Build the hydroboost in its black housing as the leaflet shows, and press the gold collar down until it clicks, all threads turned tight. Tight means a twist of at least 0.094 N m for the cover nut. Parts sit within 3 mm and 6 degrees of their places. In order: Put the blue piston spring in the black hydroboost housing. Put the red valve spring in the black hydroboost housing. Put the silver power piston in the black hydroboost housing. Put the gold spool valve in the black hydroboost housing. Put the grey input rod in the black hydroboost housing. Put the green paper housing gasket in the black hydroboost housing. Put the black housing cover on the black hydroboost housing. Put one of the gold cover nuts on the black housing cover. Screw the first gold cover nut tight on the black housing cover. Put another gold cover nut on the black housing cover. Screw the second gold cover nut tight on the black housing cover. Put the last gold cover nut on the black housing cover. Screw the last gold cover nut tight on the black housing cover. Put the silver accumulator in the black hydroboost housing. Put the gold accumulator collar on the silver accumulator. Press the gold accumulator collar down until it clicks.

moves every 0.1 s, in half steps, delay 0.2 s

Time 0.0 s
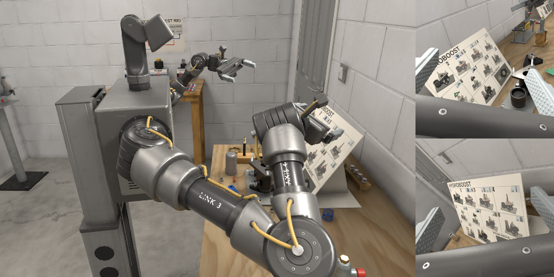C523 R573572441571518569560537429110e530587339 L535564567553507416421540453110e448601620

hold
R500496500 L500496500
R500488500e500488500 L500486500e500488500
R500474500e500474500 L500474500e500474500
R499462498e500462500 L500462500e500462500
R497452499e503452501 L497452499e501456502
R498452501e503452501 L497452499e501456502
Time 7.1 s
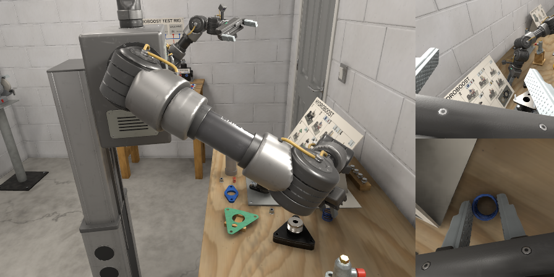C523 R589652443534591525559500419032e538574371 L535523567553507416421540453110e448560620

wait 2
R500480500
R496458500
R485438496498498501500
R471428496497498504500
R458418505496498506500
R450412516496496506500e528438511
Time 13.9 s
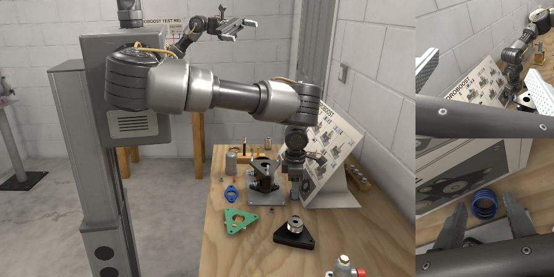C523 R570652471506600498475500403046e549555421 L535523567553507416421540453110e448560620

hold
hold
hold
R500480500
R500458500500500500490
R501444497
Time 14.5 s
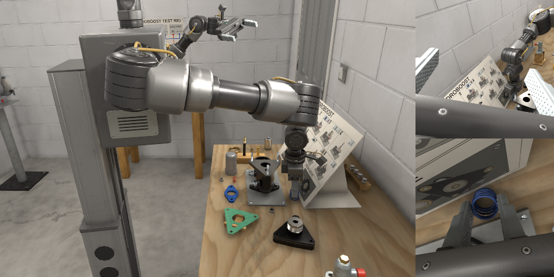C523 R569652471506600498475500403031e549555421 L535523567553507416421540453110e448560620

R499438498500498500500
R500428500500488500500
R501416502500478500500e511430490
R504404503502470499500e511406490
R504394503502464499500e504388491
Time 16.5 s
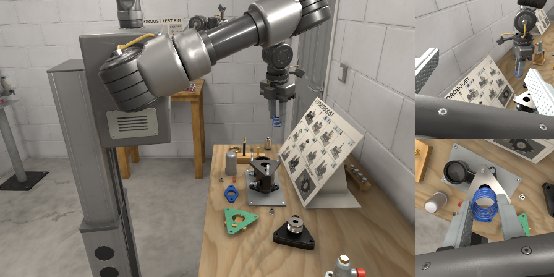C523 R552590487508599508559502419031e546502422 L535523567553507416421540453110e448560620

R477554489496492502500
R487532493
R495518498498498501500
R497512499
R500510500
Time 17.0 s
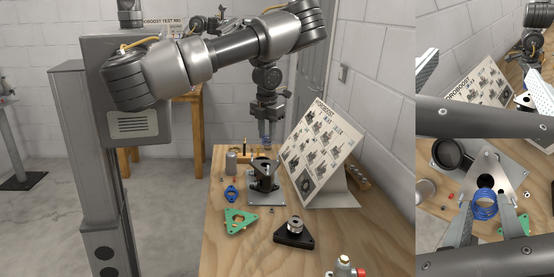C523 R545605485506600504565500424031e547511427 L535523567553507416421540453110e448560620

hold
hold
hold
hold
R500520500
R500544500502500499500
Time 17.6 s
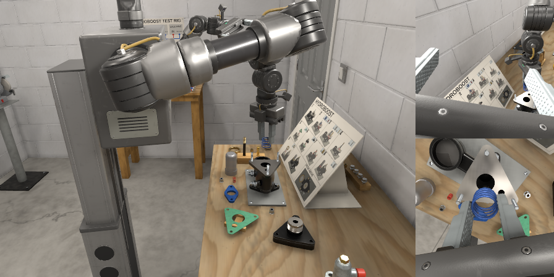C523 R545607485505600504565500424031e548513427 L535523567553507416421540453110e448560620

R502562499
R504564498
R502556499502500499500
R500544500
R500530500
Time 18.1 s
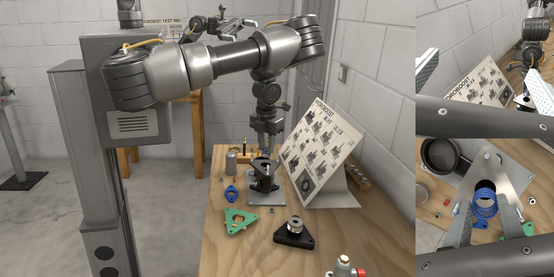C523 R546618485505600504565500424031e549521428 L535523567553507416421540453110e448560620

R497522499
R497520499
R500522500
R502514499
hold
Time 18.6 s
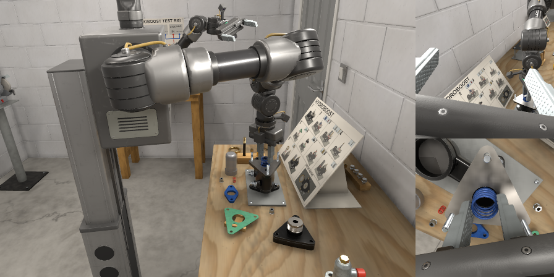C523 R545627485506600505565500424031e549528429 L535523567553507416421540453110e448560620

hold
hold
hold
R500500500500500500513
hold
hold
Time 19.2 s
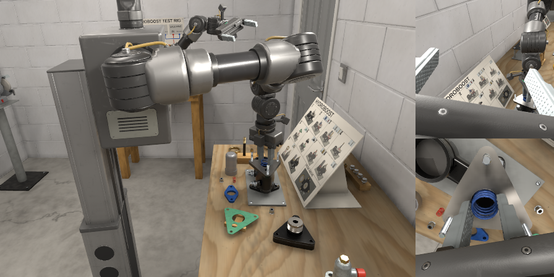C523 R546629485506600505566500424031e549529429 L535523567553507416421540453110e448560620

hold
hold
hold
hold
hold
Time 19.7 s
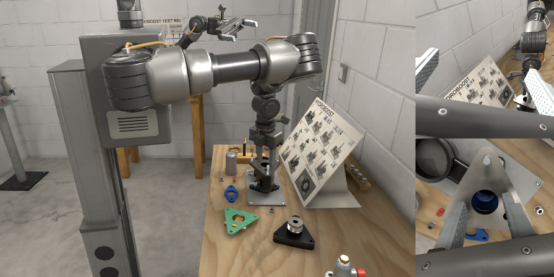C523 R546629485506600505566500424044e549529429 L535523567553507416421540453110e448560620

hold
hold
R499474498
R493452495502498499500
R475444490506494495500
R451454487509490491496
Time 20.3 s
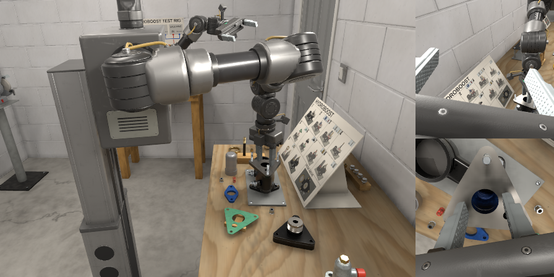C523 R545627485506600505566500424044e549528429 L535523567553507416421540453110e448560620

R430470495513484487500e497472499
R418486505518478487493
R409496514519474488500
R403504522519474488500
R412516526517478489500
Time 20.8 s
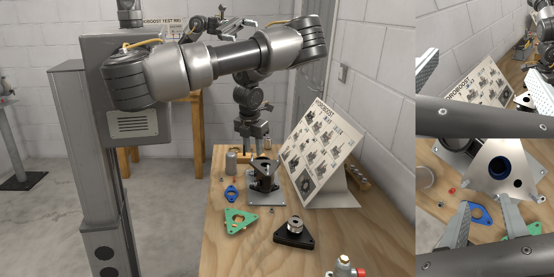C523 R532617484514598516574501433037e549520427 L535523567553507416421540453110e448560620

R428530530513482491500
R454556539513486494500
R484578544509488496500
R512590537505492497500e501612484
R527590527503496496500e502606472
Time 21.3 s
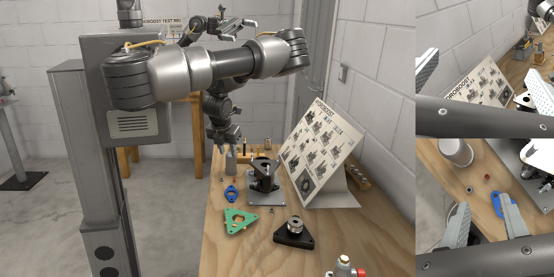C523 R512623492518593533585501448037e545530440 L535523567553507416421540453110e448560620

R530572514501498497500e500576473
R526552507499498498500
R515528504
hold
hold
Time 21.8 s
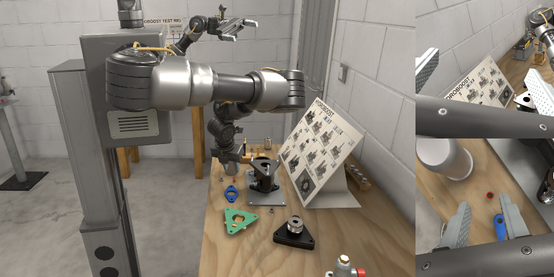C523 R517643499519592535588500452037e545551436 L536523567553507416421540453110e448560620

hold
R504516500
R505532502
R506534504
R505526506e496532488
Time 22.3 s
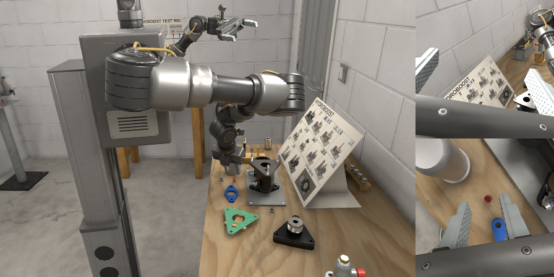C523 R518646499519592535588500452037e545553435 L535523567553507416421540453110e448560620

R505522506e495536485
R504520507502500499500e494532487
Re496518493
R500504500
hold
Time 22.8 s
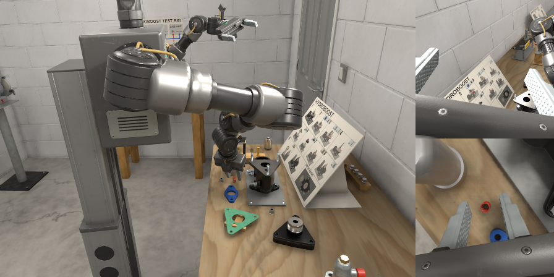C523 R519653501519592535588500452037e543562433 L535523567553507416421540453110e448560620

R500500500500500500470
hold
hold
hold
hold
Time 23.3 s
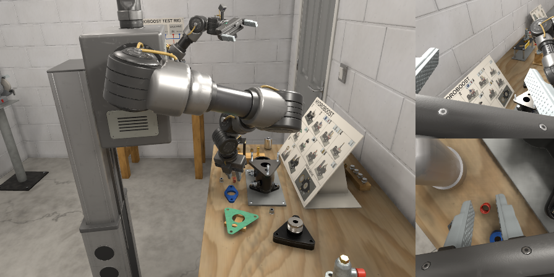C523 R519654501519592535588500452022e543563432 L535523567553507416421540453110e448560620

hold
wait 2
R499478498
R499456494
R501438479500498500500
R501428462500496500500
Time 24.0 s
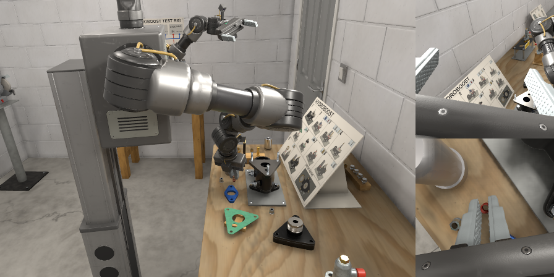C523 R519651501519591536588500452011e543562432 L535523567553507416421540453110e448560620

R501414448500496500500
R502408441498494501500
R506404441498494501500
R512408443498494501500
R532414448500492500500e520412429
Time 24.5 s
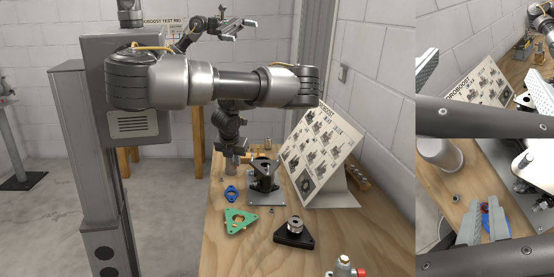C523 R519629489518591537590500456011e549546426 L535523567553507416421540453110e448560620

R556424456500488500500e519428408
R582450472498486501500
R599476488500486500500
R590502493
R570516492
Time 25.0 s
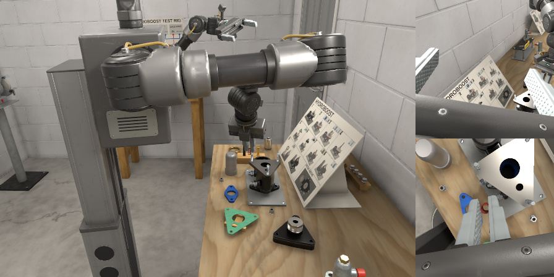C523 R533611478514592537593500464011e553527406 L535523567553507416421540453110e448560620

R538520495500500500500
R514514497
R502512499
R500510500
R500506500
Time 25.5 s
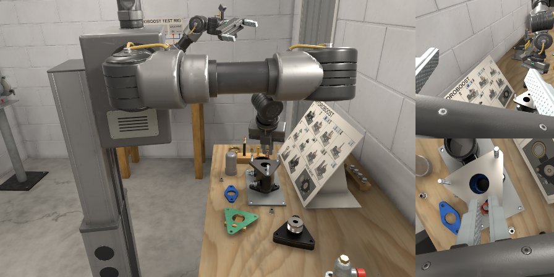C523 R545614477513592538594500467011e554531395 L535523567553507416421540453110e448560620

hold
hold
hold
R497518499
R500538500
R500546500
